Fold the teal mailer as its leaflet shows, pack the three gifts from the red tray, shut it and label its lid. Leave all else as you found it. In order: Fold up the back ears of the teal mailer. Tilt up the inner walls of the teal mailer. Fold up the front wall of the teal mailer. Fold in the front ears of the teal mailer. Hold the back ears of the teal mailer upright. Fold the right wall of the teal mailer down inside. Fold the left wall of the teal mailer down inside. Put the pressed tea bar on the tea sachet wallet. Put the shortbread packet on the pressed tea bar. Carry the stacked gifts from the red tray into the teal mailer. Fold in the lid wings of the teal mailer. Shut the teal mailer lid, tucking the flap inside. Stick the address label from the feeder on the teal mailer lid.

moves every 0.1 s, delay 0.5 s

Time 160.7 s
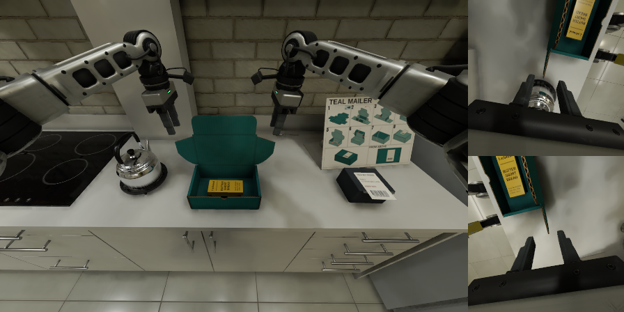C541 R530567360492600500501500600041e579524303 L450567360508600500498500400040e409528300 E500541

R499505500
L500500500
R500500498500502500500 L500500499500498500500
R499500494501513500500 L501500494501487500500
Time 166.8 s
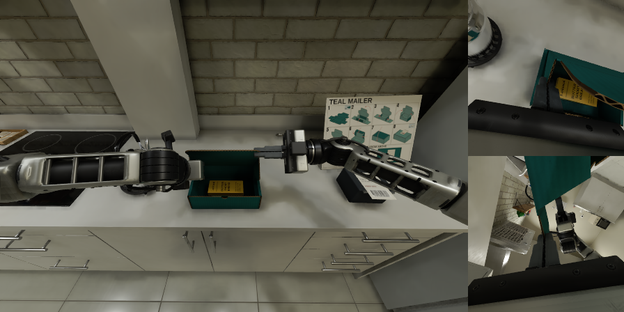C541 R511568334400507506499559419002e610557274 L464592336500578563600497505002e394545288 E500541

L475474484496509495500
L465482491493517494500
R500503497507500500500 L470489499492525496540
R500508492518500500500 L488492504493532500540
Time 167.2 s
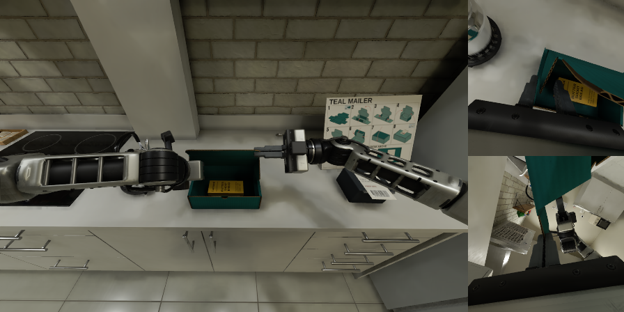C541 R511567334400507506499559419002e610557274 L464592336500578563600496505030e393545288 E500541

R500512489527500500500 L504493507494537503540
R500513489530500500500 L510493507494539505531e506493512
R500514491530500500500 L511493506495539506500e511493520
R500515491531500500500 L511494505495539506500e515494525
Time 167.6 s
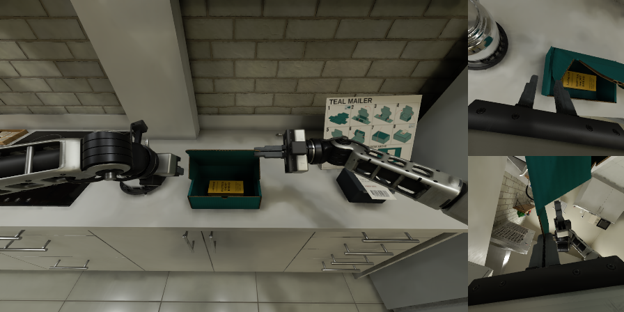C541 R512568334400507506499560420002e610557274 L453584331516582555599489488030e380539274 E500541

R500515492531500500500 L510495505495539506500
R500515494531500500500 L509494506495539506500
R500515495530500500500 L507495504496530505500
R500515496530500500500 L504497501498515503500
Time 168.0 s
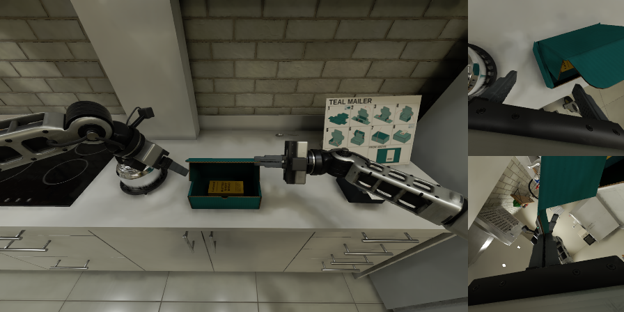C541 R512573329400504508499586448002e611562269 L454581334536587532579490440100e377535269 E500541

R500515497531500500500
R500515499531500500500
R500515500530501500500 L511501500500502500500
R499515501530501500500 L530501500499506501500
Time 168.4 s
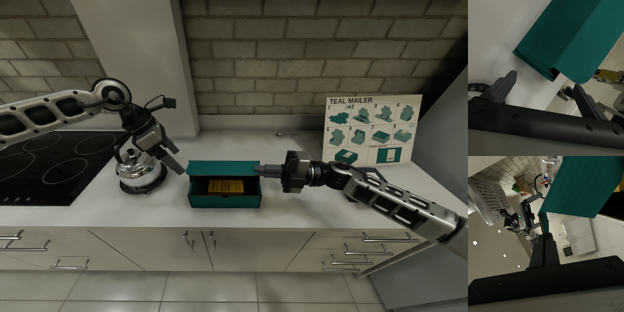C541 R512578326400501509500600490002e610568264 L458578336539592504536489407100e385532281 E500541

R500514503531501500500 L545500499499509502500
R500513504531500500500 L550500499499510502500
R500512504531500500500 L549500498499510501500
R500512505530500500500 L549500498499510501500
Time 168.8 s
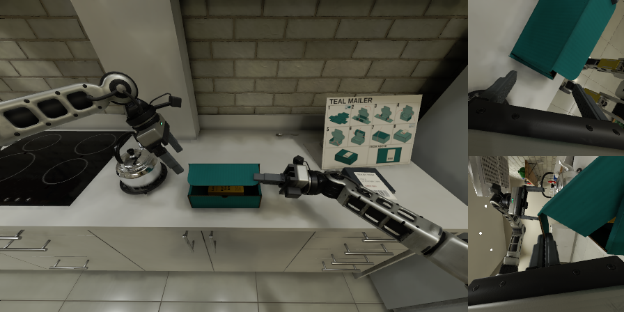C541 R512584325400497508500594534002e606576261 L459577336537593500529488405100e388532284 E500541

R499509504523501500500 L548502499499510502500
R499504502512501500500 L547507500499510502500
L536518501499508501500
L518535503
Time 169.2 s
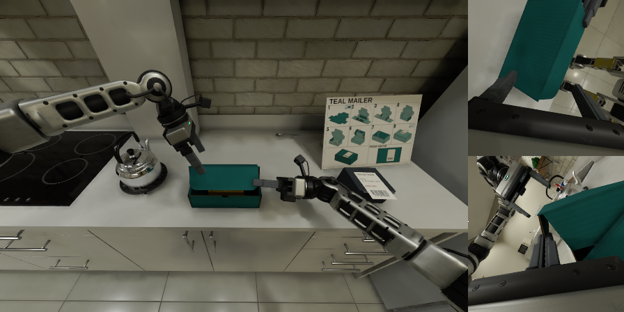C541 R512590326400493506500570571002e600583259 L477577336535593493516487402100e399532294 E500541

R500498499495500500500 L505536504500501499487
R500495496485500500500 L500522502
R500494495483500500511 L500507500
R500497497491500500500
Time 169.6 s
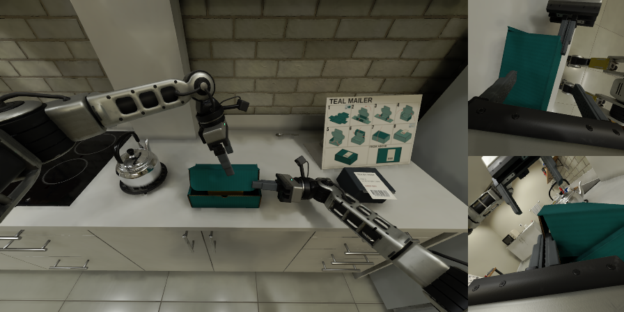C541 R511593327400492505500549587002e595586259 L498579335531594486501485401100e417532304 E500541

hold
L499501501
R500501501500500500500
hold
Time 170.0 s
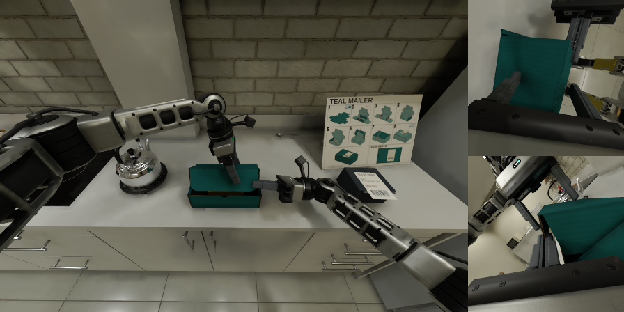C541 R511592326400493506501561579002e597585259 L500591336531594485499485401087e423538305 E500541

R513501500
R535503500499500499500e516488493
R543504510493502494500
R532505526482504485500
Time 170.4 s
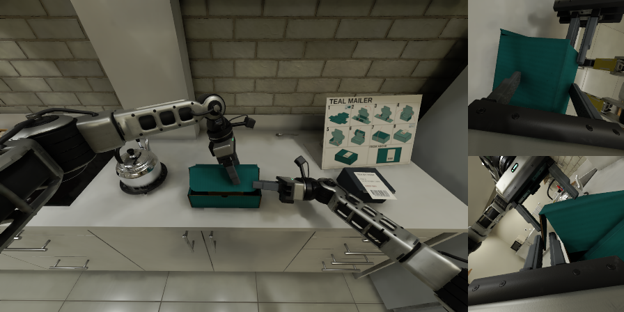C541 R511592326400493506500564577013e598585258 L500591336531594486499485401087e423539305 E500541

R518505540474505479500
R510505546471506476500
R506506548471507475487
R504507548471508475500
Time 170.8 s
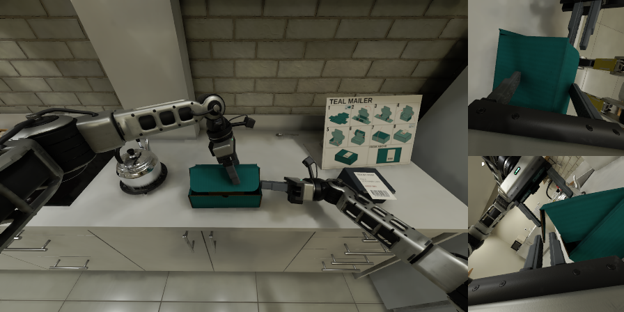C541 R521593326400495507502566575013e601583257 L500591336531594485499485401087e423539305 E500541

R501508546473507477500
R496509542478506481500
R492510538482505484500
R481514528487504486500
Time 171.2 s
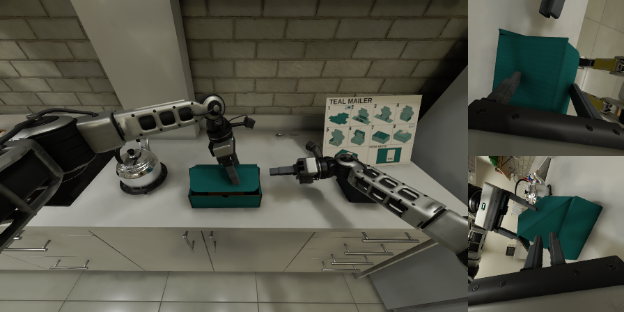C541 R528595343405529510530584546013e606571268 L500591336531594485499485401087e423539305 E500541

R466519518491503486500
R455523508495502487500
R451522501498501489500
R465516498500500492500
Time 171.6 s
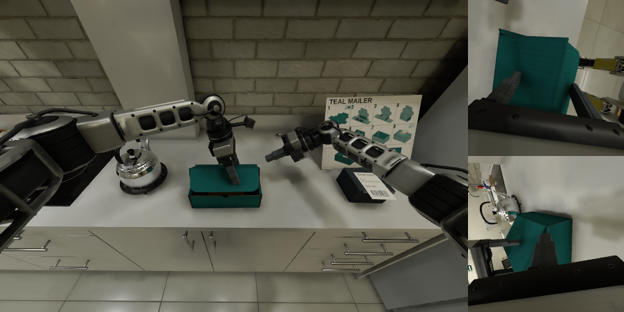C541 R528599362419559502559580511000e594559289 L500591336531594485499485401087e423539305 E500541

R485507499
hold
R500501500
hold
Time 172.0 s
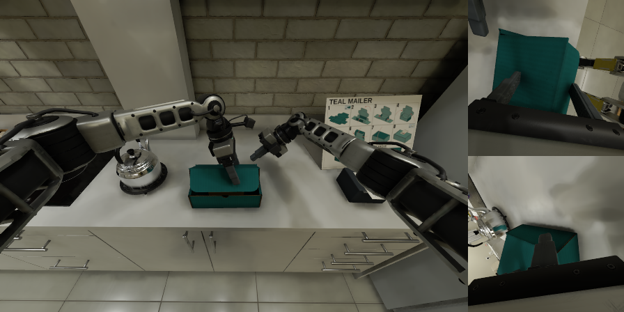C541 R513607369432573497573568499000e572554302 L500591336531594485499485401087e423539305 E500541

R495502498
R490505494500499498500
R488506491500498497500
R489505489 L500501500500500500496
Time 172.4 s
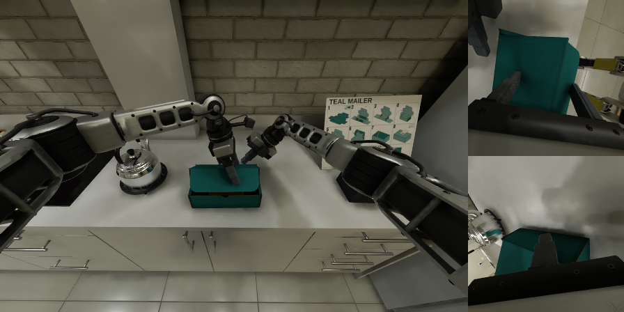C541 R507609368436577497577564500000e565554303 L500591336531594485499485401087e423539305 E500541

R493503491 L501502502502499501500
R498501496500500499500 L502503503505498501492
L502503504507498500500
L501503505507499499491
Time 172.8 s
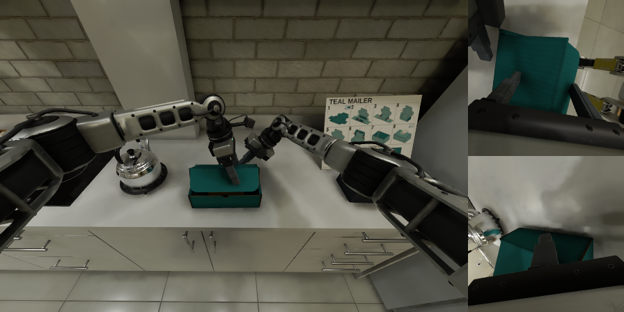C541 R504611367437578496578563500000e565554303 L500591336531594485499485401087e423539305 E500541

L500503506507500500500
L500503506506500500493
L500504505508500500500
L500507501509500500500
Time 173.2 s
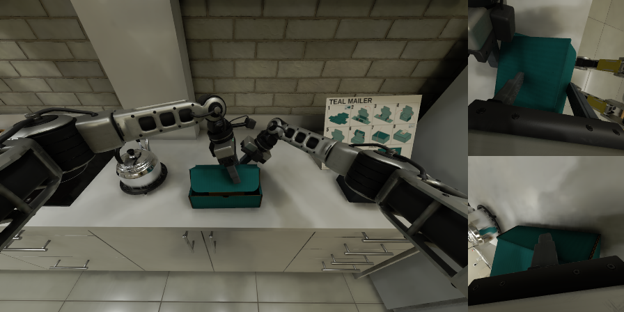C541 R502612364439579496579561501000e567555302 L501592337530595490501489401076e423538305 E500541

L500506500508500500500e493496498
Le496496499
hold
hold
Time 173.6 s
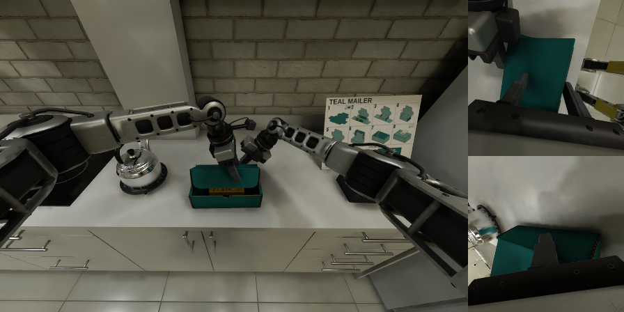C541 R502612364439579496579561501000e567555302 L501592339531595499501498400062e421538304 E500541

L501506500504499500500
L502510498507499501500
L501513497510499501500
L501513496510500500509
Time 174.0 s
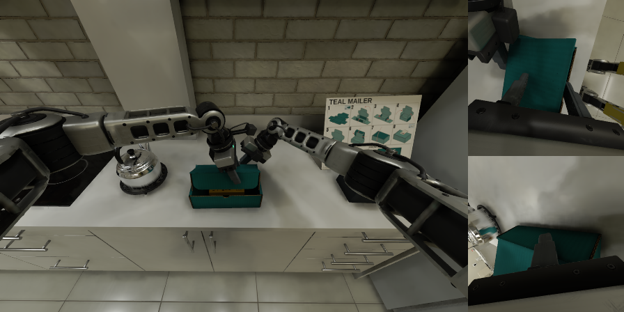C541 R502612364439579496579561501000e567555302 L501594338531595506501506400062e419537304 E500541

L501510493503500499500
R503500501500500501500 L501507490494500499516
R518493507500500504500 L501505489489500500500
R535485512500500507500 L501506490487500500504
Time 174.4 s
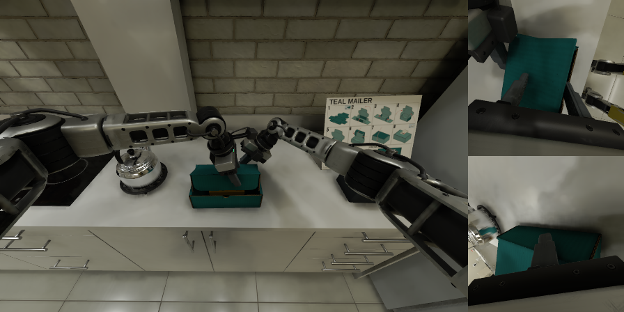C541 R502612364439579496579561501000e567555302 L501596338530594513502513401062e418537304 E500541

R545480511500500509500 L501509492489500500500
R547479504500500509500 L501512494491501500500
R547479498500500508500 L501515496494501500500
R544479494501501506500 L501516497
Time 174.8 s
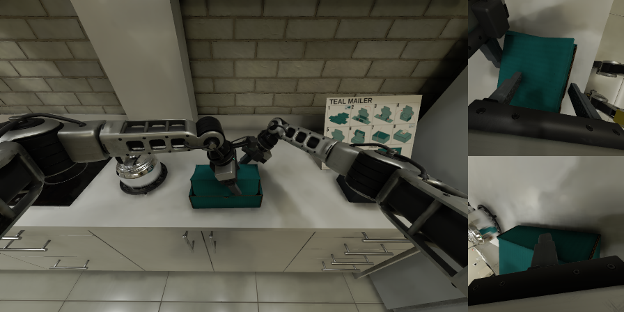C541 R503611364438578496578562501000e567555302 L501599335531594515502515401084e417539303 E500541

R533483487503502500500 L501511498
R521487480505504495500
R515489475505504493500 L501502499
R515488471506505491500 L501492499
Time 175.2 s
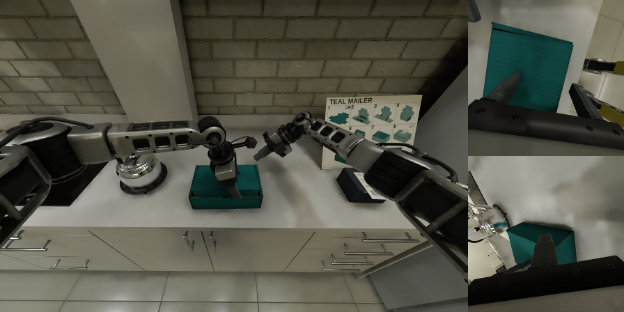C541 R522603367429570496570572501000e576554300 L501602332531595502502502400088e418541303 E500541

R515487466508506489500 L501478499
R515484461509507487500 L501466499
R516483457509507486500 L500462499
R512486466508506489500 L499470500
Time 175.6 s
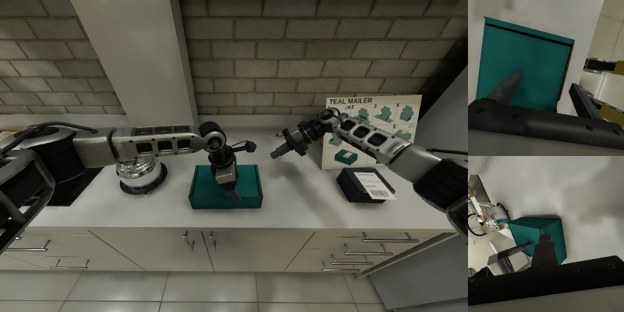C541 R534596361430571503571570502000e593552292 L501605332531595502502501400088e419543303 E500541

R505494483 L500485500
R500499496
R499501500
hold
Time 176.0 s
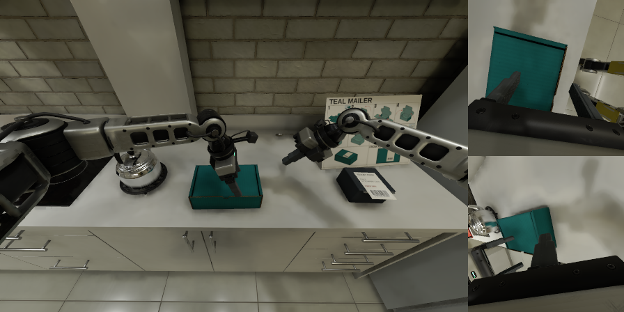C541 R541590346444581519583556502000e611546278 L501595332531595501502500400088e418539303 E500541

R512499496501503504525
R534498489505510512500
R551497483508515518500
R556496480508516519500
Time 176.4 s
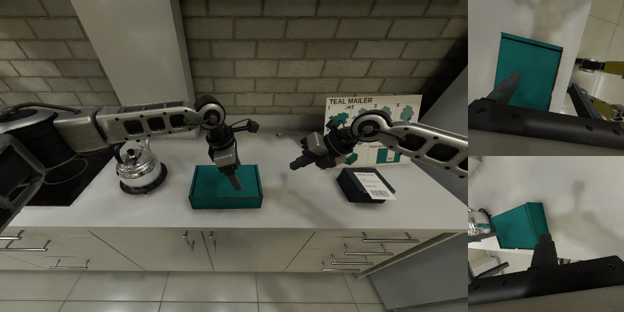C541 R544587339451583526586550501000e617542270 L501589332531595501502500400088e418535303 E500541

R552497482507515518500
R546497486507514516500
R543497488507513514500
R541498488506512513500
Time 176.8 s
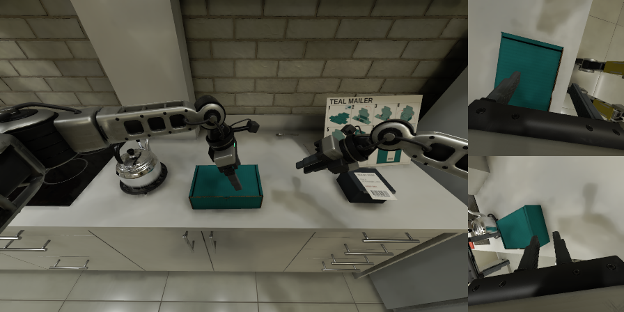C541 R553587336445576534580560496025e622541261 L501589332531595500502500400088e418535303 E500541

R541500487506511514500e499493475
R542500487507512514500e498499478
R547502486507513516500e498503479
R553505483508515518500
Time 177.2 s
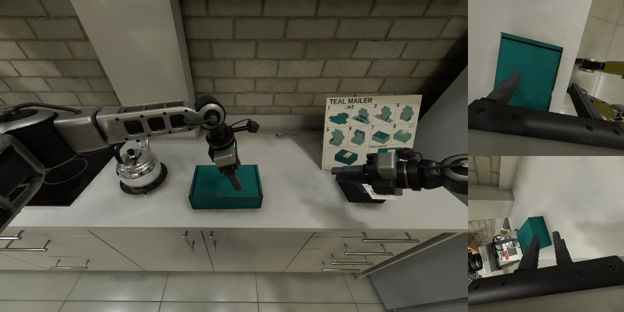C541 R574585329438556554560579488025e628531236 L501589332531595500501500400088e418535304 E500541

R557506482509516519500
R558508483509516518500
R547517492507514516500
R534526503506512513500e504514538
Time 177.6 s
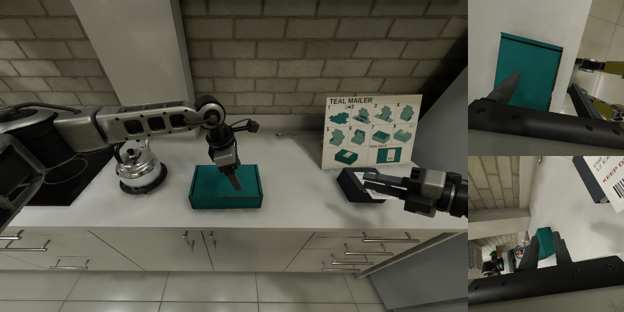C541 R593585323439538570541590486025e627526224 L501589332531595500502500400088e418535304 E500541

R517520506504507508500e503510533
R505509503
hold
hold
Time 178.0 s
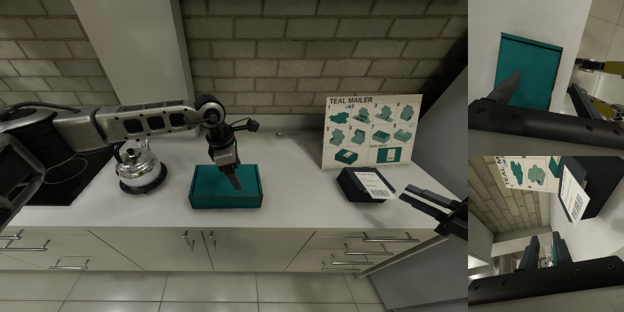C541 R617588316451513586512599492025e627528221 L501589332531595501502500400088e418535304 E500541

hold
hold
R500512501
R499524502
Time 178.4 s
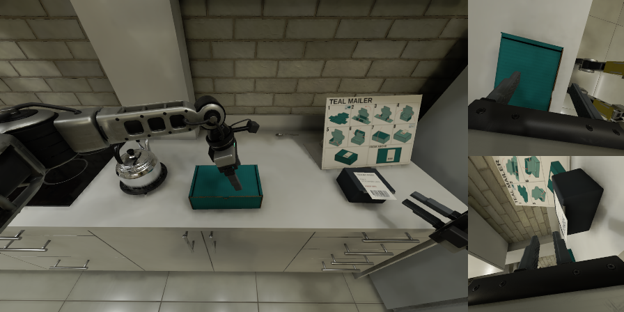C541 R624595317457505590502600496025e628533232 L501589332531595501502500400088e418535304 E500541

R497527505
R495522509
R492514516
R490506521499500500475
R493501515
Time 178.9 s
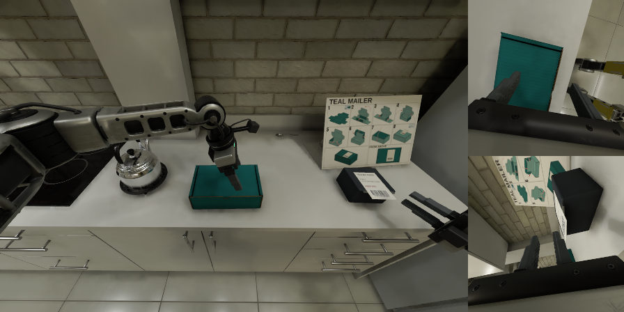C541 R624597317457505590502600496025e628534234 L501589332531595501502500400088e418536304 E500541

R498500506
hold
hold
hold
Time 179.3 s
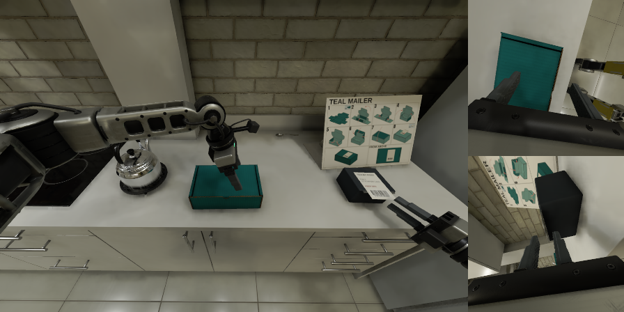C541 R621606321457505590502600496025e627540243 L501589332531595501502500400088e418535304 E500541

R499502502
R498498497
R498491492
R498480485
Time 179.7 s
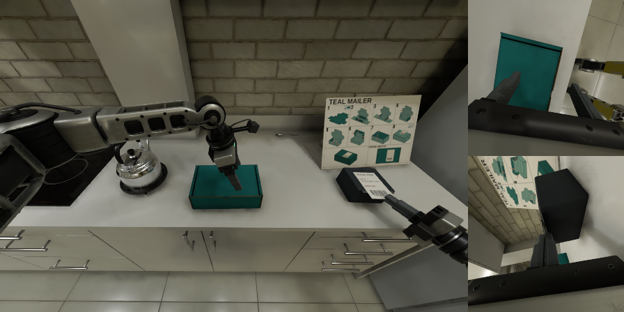C541 R620606324457504590502600497000e626541245 L501589332531595501502500400088e418536304 E500541

R500471482
R500469483500500500500
R495472485e499480470 Le500500501
R475482494e499486481
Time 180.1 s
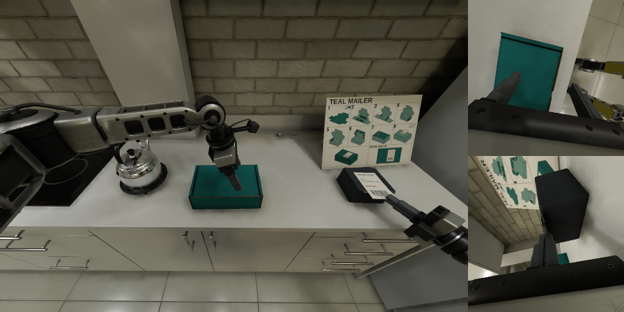C541 R619605323457505590502600496000e626540244 L501590332531595500502500400088e418535303 E500541

R454494504
R443499509501499500500
R441501508500499500500
R441500508
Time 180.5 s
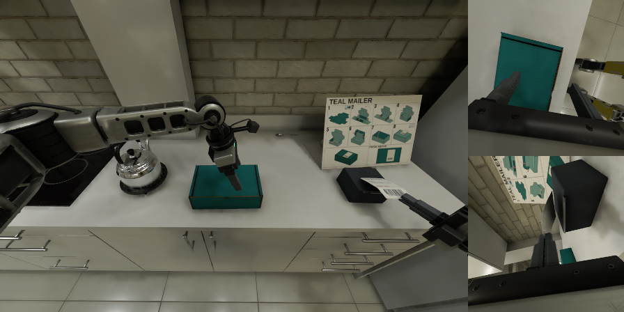C541 R619593317457505590502600495000e628532230 L501589332531595500501500400088e418535304 E500541

R442500508500499500500
R442501508500498500500
R442501508
R442500509500499500500
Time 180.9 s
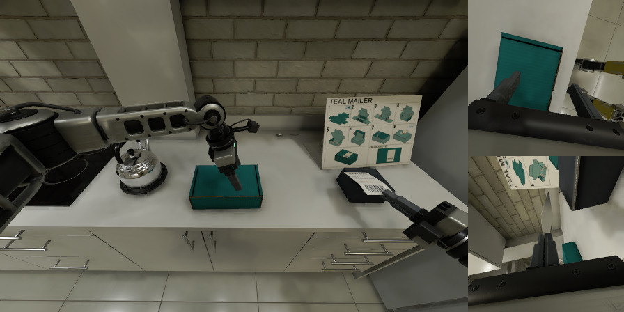C541 R600591318457505590502600496000e628529226 L501589332531595500502500400088e418535303 E500541

R442500509 L499500501499498500460
R442500508500499500500e491520543 L498501506497488498460
R442500508 L497502512495477497460
R442500509500499499500 L496503515494471496460
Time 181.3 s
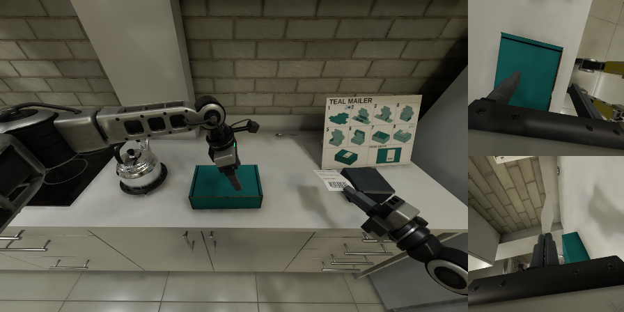C541 R575591321455505589502600495000e628533233 L501589332531595501502500400088e418535304 E500541

R442501508 L495503516493470496460
R443500508500499500500 L495502515493471496484
R442500508 L495502515494471496500
R442501509e459525542 L495503515494471497500
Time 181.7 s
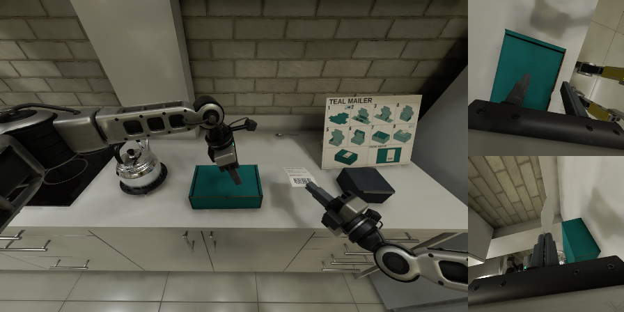C541 R550591325454505589502600495000e626541249 L501590333532595501513497401047e417536303 E500541

R444503509500499500500e456521538 L495503515493471496500
R451512509 L495503515493471496500
R461522508 L495502515493470496500
R478521503 L495502515494470497500
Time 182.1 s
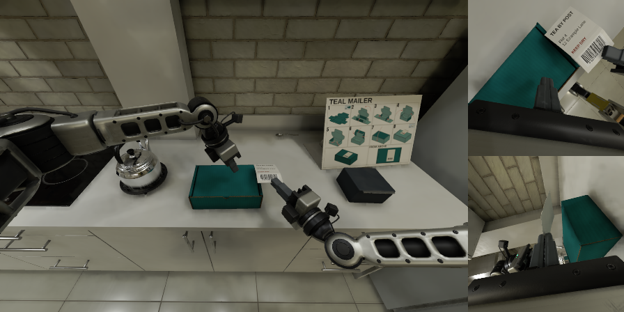C541 R525591329453505588502600495000e615553268 L499591340536593507553486417000e416537303 E500541

R493514498 L495503515494471497500
R501512496 L495503515494471496500e502499501
R501511496 L495503513494473496500e502499501
L496501509496483498500e502498501
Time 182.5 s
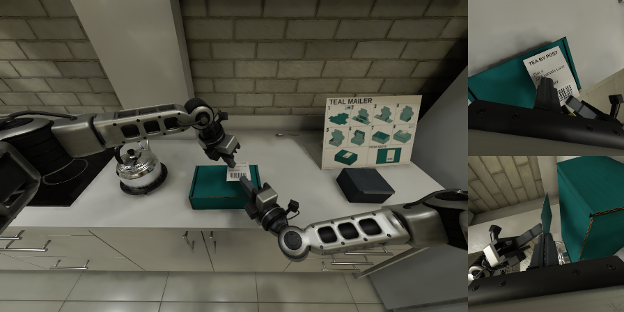C541 R502595333452505588502600496000e597563284 L497592347536592513582475449000e415538302 E500541

R500502499
L500500500500499500500
hold
hold
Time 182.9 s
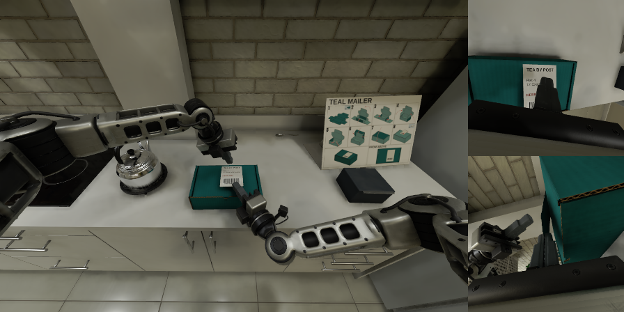C541 R498601332452505588502600496000e591569285 L494593353534592520594467491000e415539302 E500541

hold
hold
R501499500
hold
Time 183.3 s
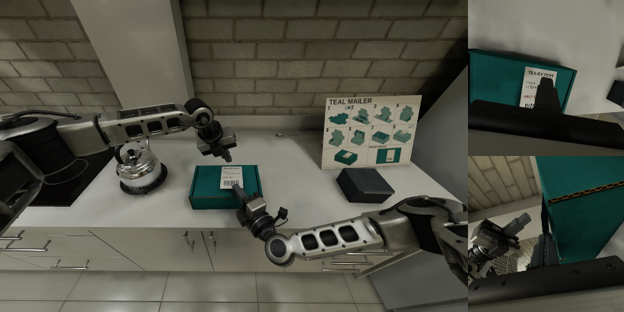C541 R498602332452505588502600496000e590570285 L494594354533592521594466501000e416538303 E500541

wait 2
R500500498 L500516500
R499500496 L500530500
L500527500
L500515500
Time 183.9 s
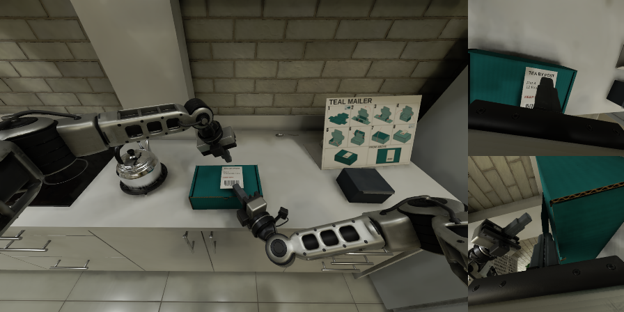C541 R499602332452505588502600495000e591569285 L494594354533592521594466501000e416538303 E500541

R500500499 L500509500
R500500499500499500512 L500508500
R500499500 L500505500
R500498500
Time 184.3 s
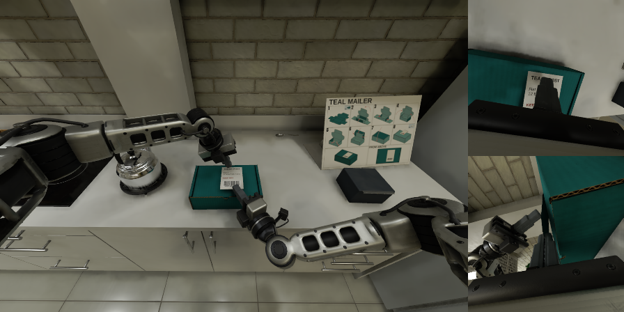C541 R498602331452505588502600495000e591570285 L494602354533592521594466501000e416541302 E500541

R500500500
R501500499
R504500493
R508500486
